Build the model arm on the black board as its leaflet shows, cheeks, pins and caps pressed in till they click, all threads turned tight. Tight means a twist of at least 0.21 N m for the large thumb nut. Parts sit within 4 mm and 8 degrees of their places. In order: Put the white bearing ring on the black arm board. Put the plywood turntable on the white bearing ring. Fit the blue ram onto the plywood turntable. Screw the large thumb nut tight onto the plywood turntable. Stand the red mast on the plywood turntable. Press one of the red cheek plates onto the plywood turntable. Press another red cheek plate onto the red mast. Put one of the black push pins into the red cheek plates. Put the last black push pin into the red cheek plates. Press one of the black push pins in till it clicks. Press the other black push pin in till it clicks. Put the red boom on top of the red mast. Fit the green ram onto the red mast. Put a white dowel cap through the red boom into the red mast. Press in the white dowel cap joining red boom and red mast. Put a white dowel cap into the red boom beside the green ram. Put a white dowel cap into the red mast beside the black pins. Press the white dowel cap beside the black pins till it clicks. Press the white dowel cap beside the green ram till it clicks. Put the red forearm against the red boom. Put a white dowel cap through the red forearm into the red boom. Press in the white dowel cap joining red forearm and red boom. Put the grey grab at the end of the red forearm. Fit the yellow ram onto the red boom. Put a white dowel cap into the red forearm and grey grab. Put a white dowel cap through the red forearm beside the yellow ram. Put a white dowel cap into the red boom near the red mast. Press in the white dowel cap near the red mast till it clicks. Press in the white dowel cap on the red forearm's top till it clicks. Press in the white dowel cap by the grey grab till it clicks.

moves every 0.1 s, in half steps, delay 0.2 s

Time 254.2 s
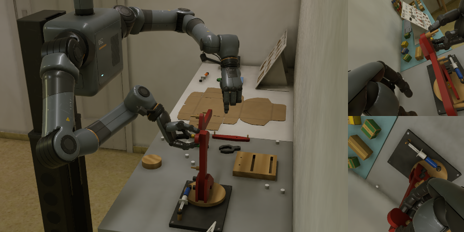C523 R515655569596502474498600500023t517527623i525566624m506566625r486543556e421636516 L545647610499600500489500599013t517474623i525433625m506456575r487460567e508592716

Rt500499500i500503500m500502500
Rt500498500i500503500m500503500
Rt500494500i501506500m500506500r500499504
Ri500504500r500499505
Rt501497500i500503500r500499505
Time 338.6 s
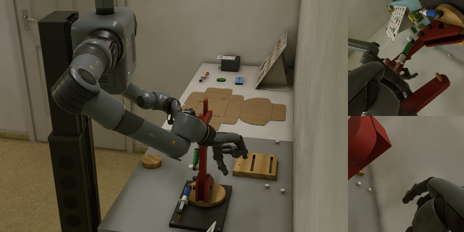C523 R545667548540591490580471553048t517502623i527590625m506544575r487541567e441587499 L524663618596500473527500596023t517474623i525434625m506433624r487458556e423646716

L502500499
hold
hold
Lt503476493i499513496m500512496r500499500
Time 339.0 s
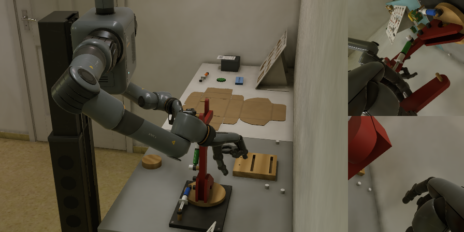C523 R545667548540591490580471553048t517502623i527590625m506544575r487541567e441587499 L525663618596500472528500596023t517474623i525434625m506433624r487458556e424646716

Lt501489497i500506498m500506498
Lt500501500i500499500m500500499r500501500
Lm500499500r500501500
Lt500501500i500498500m500498500
Lt500501500i500498500m500498500
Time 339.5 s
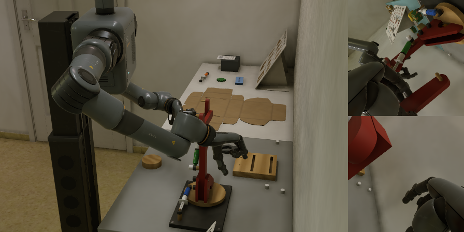C523 R545667548540591490580471553048t517502623i527590625m506544575r487541567e441587499 L525663618596500472528500596026t517476623i525433625m506433624r487458556e424646716

Lt500503500i500496500m500496500
Lt500506500i501493500m500494500r500501504
Lt500505500r500500506
Lt500503500r500500507
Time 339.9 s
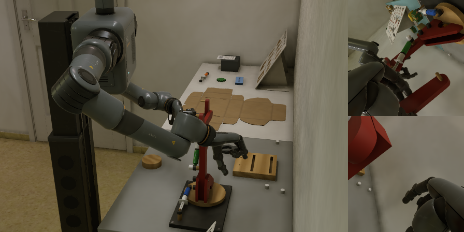C523 R545667548540591490580471553048t517502623i527590625m506544575r487541567e441587499 L525663618596500472528500596032t517478623i526430625m506429624r487458556e424646716

Li500499500r500501506
Lr500501504
Lr500501503
hold
